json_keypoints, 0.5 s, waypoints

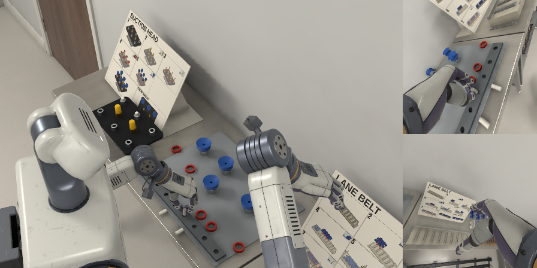R 500 -117 519, 0 0 -100, 100 0 0, 96, tips 15 -12 123, 21 106 124, 4 106 125, -13 107 122, -28 104 102. L 340 310 41, 0 0 -100, -94 34 0, 4, tips 15 -37 124, 24 -58 126, 6 -53 124, -10 -40 65, -22 -39 59. Base. Camera 122 -775 1445, 18 69 -70, 96 -28 -3
{"right": {"points": [500.1, -117.4, 638.5, 442.1, -117.5, 518.5, 558.1, -117.5, 518.5], "thumb": [15.0, -12.0, 123.1], "index": [21.1, 105.6, 124.2], "middle": [4.0, 106.3, 125.3], "ring": [-12.5, 106.7, 121.6], "little": [-28.1, 104.4, 102.2]}, "left": {"points": [339.3, 310.4, 161.0, 328.5, 314.4, 41.0, 350.7, 306.5, 41.0], "thumb": [14.7, -36.7, 124.1], "index": [24.0, -57.8, 125.7], "middle": [6.5, -52.7, 124.5], "ring": [-9.8, -40.4, 64.7], "little": [-21.7, -39.3, 58.7]}, "base": [0.0, 0.0, 0.000]}

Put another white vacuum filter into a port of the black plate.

{"right": {"points": [499.9, -117.4, 638.6, 441.9, -117.5, 518.6, 557.9, -117.5, 518.6], "thumb": [14.9, -12.0, 123.1]}, "left": {"points": [307.3, 397.8, 213.9, 297.8, 398.5, 93.9, 317.7, 397.2, 94.0], "thumb": [16.3, -44.4, 121.7], "index": [23.1, -51.6, 123.6], "middle": [6.3, -51.5, 123.5], "ring": [-9.7, -40.2, 59.3], "little": [-21.0, -39.4, 54.9]}, "base": [0.0, -0.1, 0.000]}
